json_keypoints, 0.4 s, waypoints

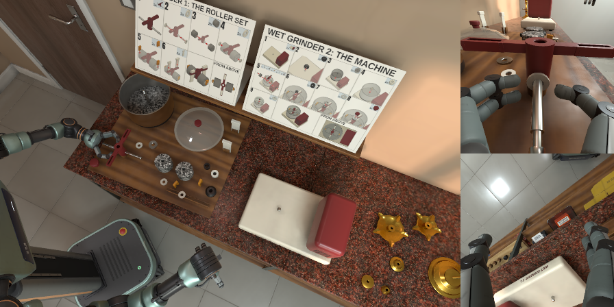R 527 -358 178, 0 0 -100, 0 100 0, 126, tips 0 -75 146, 12 74 147, -12 74 147. L 401 315 46, 59 -77 -22, -79 -61 0, 42, tips 0 31 130, 12 -29 131, -12 -28 131. Base. Camera 568 -419 1300, 20 32 -92, 85 -52 0
{"right": {"points": [526.8, -357.6, 297.8, 526.5, -430.6, 177.8, 526.5, -284.5, 177.9], "thumb": [0.0, -74.9, 145.6], "index": [11.5, 73.6, 146.7], "middle": [-11.5, 73.6, 146.7]}, "left": {"points": [329.6, 407.7, 72.7, 376.3, 296.1, 45.7, 425.5, 334.0, 45.9], "thumb": [0.0, 30.6, 129.6], "index": [11.5, -28.8, 130.9], "middle": [-11.5, -28.4, 130.6]}, "base": [0.0, 0.0, 0.000]}

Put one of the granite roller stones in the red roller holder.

{"right": {"points": [526.7, -358.0, 298.9, 526.5, -430.9, 178.8, 526.4, -284.8, 179.0]}, "left": {"points": [317.4, 425.4, 111.1, 363.0, 313.3, 83.9, 413.0, 351.3, 83.7], "thumb": [0.0, 30.4, 129.5], "index": [11.5, -29.1, 131.0], "middle": [-11.5, -28.8, 130.7]}, "base": [-0.1, 0.5, 0.000]}
